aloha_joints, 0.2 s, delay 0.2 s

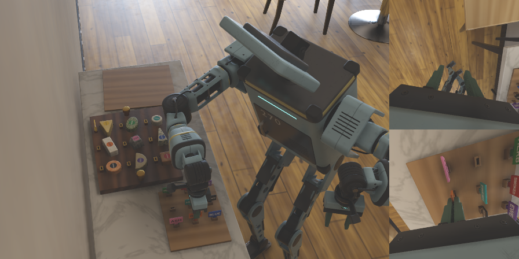R joints 106 7 -85 72 -99 91 97, 548 0 60, 1 -1 -100, -53 -85 0, 3. L joints -27 92 67 132 102 -101 -98, 329 392 181, 0 0 -100, 59 -81 0, 48. Torso joints 428. Base. Camera 1306 750 1441, -52 -52 -68, -72 70 1
[-0.467, 1.606, 1.167, 2.310, 1.773, -1.760, -1.718, 0.44, 1.855, 0.126, -1.488, 1.262, -1.731, 1.592, 1.692, 0.03, 0.428, 0.000, 0.000, 0.000]

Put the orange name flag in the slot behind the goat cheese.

[-0.467, 1.606, 1.167, 2.309, 1.773, -1.759, -1.718, 0.44, 1.935, 0.303, -1.417, 1.399, -1.664, 1.697, 1.859, 0.00, 0.428, 0.000, 0.000, 0.000]
